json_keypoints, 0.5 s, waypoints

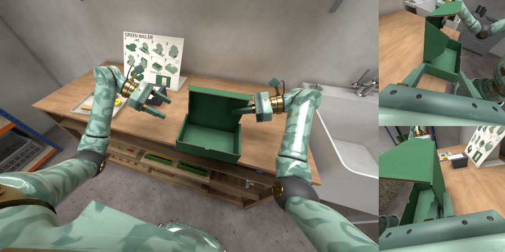R 578 -41 952, -4 92 -39, 100 6 4, 9. L 496 219 966, 13 -85 -52, -98 -17 4, 80. Base. Head 17 50. Camera 170 23 1296, 61 19 -77, 29 -96 0
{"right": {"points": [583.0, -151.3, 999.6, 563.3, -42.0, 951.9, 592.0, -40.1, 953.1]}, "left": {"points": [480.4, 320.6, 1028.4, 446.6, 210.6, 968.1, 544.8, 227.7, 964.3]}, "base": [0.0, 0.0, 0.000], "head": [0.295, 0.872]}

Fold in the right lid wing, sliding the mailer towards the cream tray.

{"right": {"points": [600.2, -47.7, 1000.3, 586.8, 62.2, 952.2, 612.5, 62.8, 953.3]}, "left": {"points": [434.7, 379.2, 1067.0, 426.1, 289.5, 973.3, 508.2, 345.5, 965.2]}}
